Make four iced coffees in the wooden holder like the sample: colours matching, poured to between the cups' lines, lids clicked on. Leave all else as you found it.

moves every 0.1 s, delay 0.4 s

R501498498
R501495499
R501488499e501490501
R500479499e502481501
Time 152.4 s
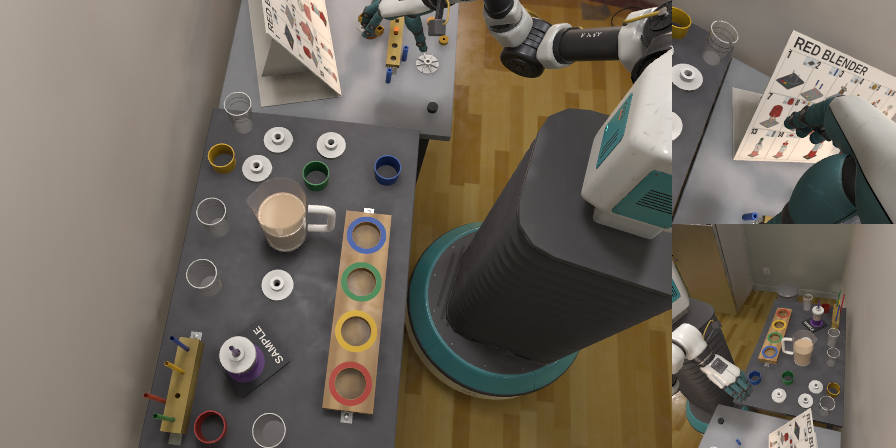C569 R527748445500600500406500534096t515488623i521606624m504606625r487607622l472604602e598761449

R500471498e501473500
R500471498e501473500
R501474498e502475500
R500477499e504477500
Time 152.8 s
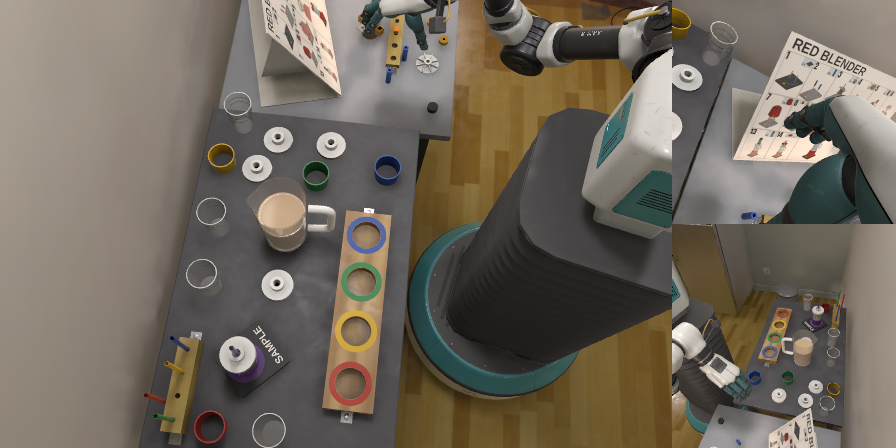C569 R527746445500600500406500534096t515488623i521606624m504606625r487607622l472604602e598760449

R500482499e507480499
R500489499e507487500
R501496498
hold
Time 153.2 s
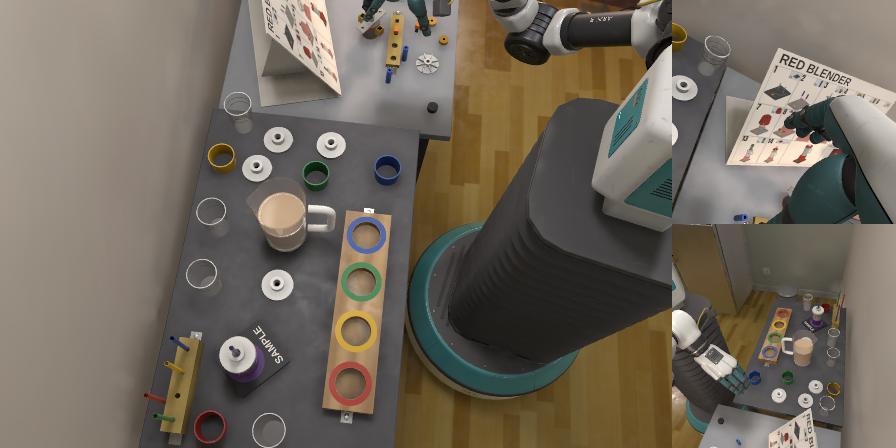C569 R527735445500600500406500534096t515488623i521606624m504606625r487607622l472604602e597749449

hold
hold
hold
R501499499498501500500
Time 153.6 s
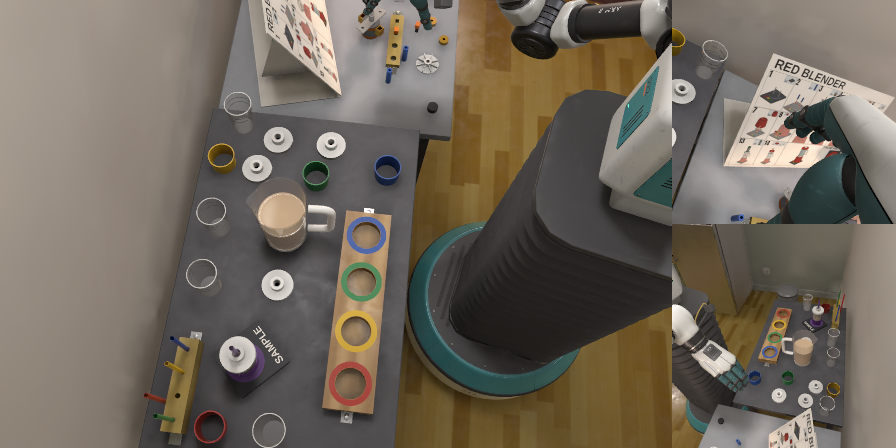C569 R527732445500600500406500534096t515488623i521606624m504606625r487607622l472604602e599744448

R502500500495503500500
R503502502490506500500
R504504502485508500500
R505506503483510500500
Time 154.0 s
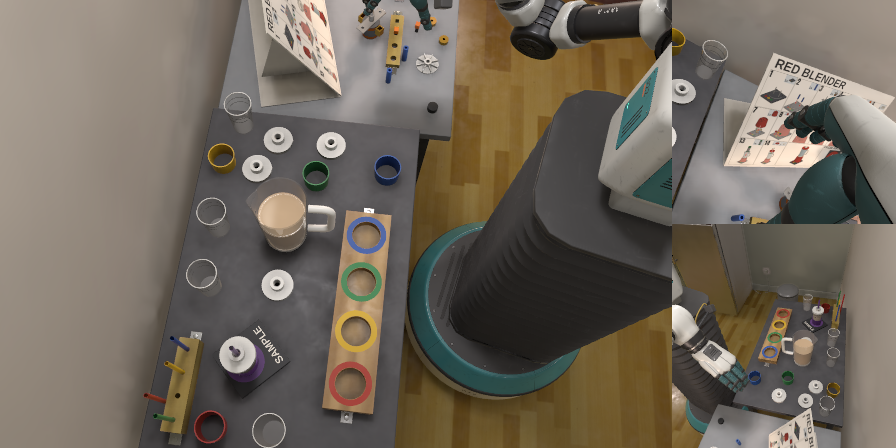C569 R527732445500600500406500534096t515488623i521606624m504606625r487607622l472604602e599744448

R506507503482510501500
R505506503482510502500
R505506503482510502500
R505506503482510502500
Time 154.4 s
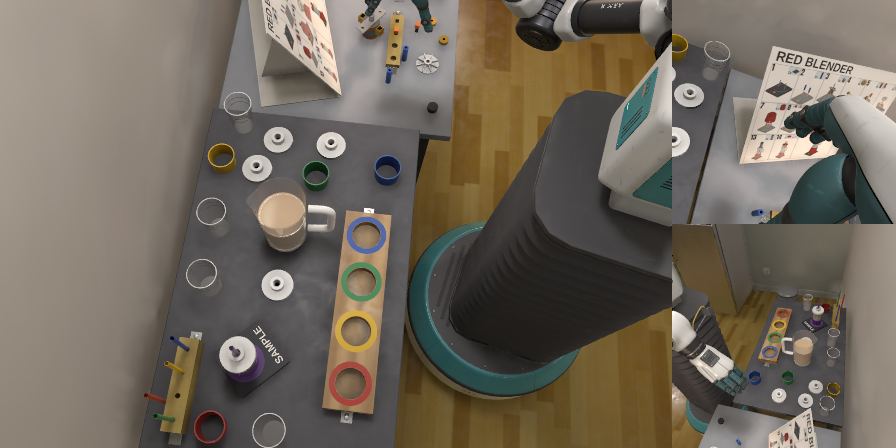C569 R528734446500599485409506541096t515488623i521606624m504606625r487607622l472604602e602743452

R506507502482511503500
R505506502482511504500
R505506502482510504500
R505506502482510504500
